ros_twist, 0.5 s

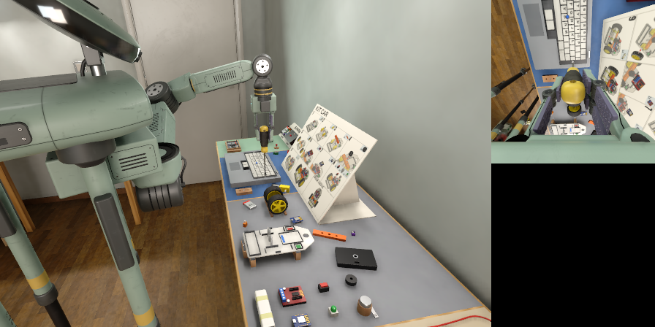R 648 139 197, 0 0 -100, 91 -41 0, 31. Base. Camera 125 -665 555, 43 79 -44, 86 -50 -5

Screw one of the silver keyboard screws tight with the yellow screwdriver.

twist: {linear: {x: -0.001, y: -0.001, z: -0.018}, angular: {x: 0.00, y: 0.00, z: 0.59}}
gripper: {position: 0.022}
cmd_vel: {linear: {x: 0.000, y: 0.000}, angular: {z: 0.000}}
